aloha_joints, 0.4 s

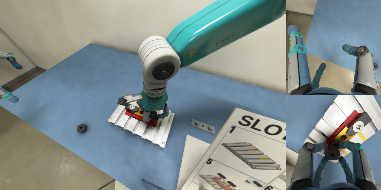R joints 68 21 -102 95 -115 63 -50, 326 -58 79, 0 -1 -100, 84 -55 1, 41, tips 0 -27 123, 28 0 123, 0 28 122, -28 0 123. L joints 37 76 -61 124 -142 66 7, 428 372 214, 48 11 -87, 45 -88 14, 61, tips 0 37 123, 92 0 112, 0 -37 123, -96 0 109. Torso joints 644. Base. Head -6 52. Camera 151 -8 411, 61 -6 -79, -10 -99 0
[0.646, 1.328, -1.064, 2.167, -2.482, 1.160, 0.123, 0.48, 0.000, 0.037, 0.123, 0.092, 0.000, 0.112, 0.000, -0.037, 0.123, -0.096, 0.000, 0.109, 1.193, 0.365, -1.775, 1.664, -2.006, 1.107, -0.878, 0.33, 0.000, -0.027, 0.123, 0.028, 0.000, 0.123, 0.000, 0.028, 0.122, -0.028, 0.000, 0.123, 0.644, 0.000, 0.000, 0.000, -0.103, 0.908]

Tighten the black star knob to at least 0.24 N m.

[0.646, 1.328, -1.064, 2.167, -2.482, 1.160, 0.123, 0.49, 0.000, 0.037, 0.123, 0.096, 0.000, 0.109, 0.000, -0.038, 0.123, -0.096, 0.000, 0.109, 1.299, 0.338, -1.895, 1.664, -1.938, 0.985, -1.686, 0.33, 0.000, -0.026, 0.123, 0.027, 0.000, 0.123, 0.000, 0.027, 0.122, -0.028, 0.000, 0.123, 0.644, 0.000, 0.000, 0.000, -0.104, 0.908]
